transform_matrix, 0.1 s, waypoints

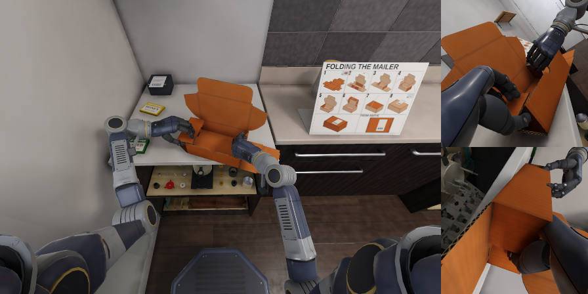R 541 -99 48, 92 -15 -36, 17 98 3, 0, tips 16 44 121, 22 58 126, 3 53 126, -10 38 116, -28 50 109. L 539 121 77, 16 -59 -79, -17 77 -62, 32, tips 22 -21 125, 20 -67 125, 4 -70 125, -13 -65 121, -27 -65 109. Base. Camera 103 0 554, 63 -1 -77, -2 -100 0
right matrix: -0.348 0.172 0.921 0.541 0.090 0.985 -0.150 -0.099 -0.933 0.031 -0.358 0.048; gripper: 0.000; thumb: 0.016 0.044 0.121; index: 0.022 0.058 0.126; middle: 0.003 0.053 0.126; ring: -0.010 0.038 0.116; little: -0.028 0.050 0.109
left matrix: -0.973 -0.166 0.161 0.539 -0.230 0.770 -0.595 0.121 -0.025 -0.616 -0.788 0.077; gripper: 0.032; thumb: 0.022 -0.021 0.125; index: 0.020 -0.067 0.125; middle: 0.004 -0.070 0.125; ring: -0.013 -0.065 0.121; little: -0.027 -0.065 0.109
base: 0.000 0.000 0.000

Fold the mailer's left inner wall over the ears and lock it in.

right matrix: -0.383 0.139 0.913 0.543 0.101 0.989 -0.108 -0.094 -0.918 0.051 -0.393 0.024; thumb: 0.019 0.074 0.105; index: 0.019 0.033 0.116; middle: 0.004 0.042 0.120; ring: -0.012 0.048 0.122; little: -0.028 0.051 0.109
left matrix: -0.973 -0.166 0.159 0.541 -0.228 0.771 -0.595 0.120 -0.024 -0.616 -0.788 0.075; gripper: 0.030; thumb: 0.017 -0.023 0.125; index: 0.021 -0.067 0.125; little: -0.027 -0.066 0.109
base: 0.000 0.000 0.001
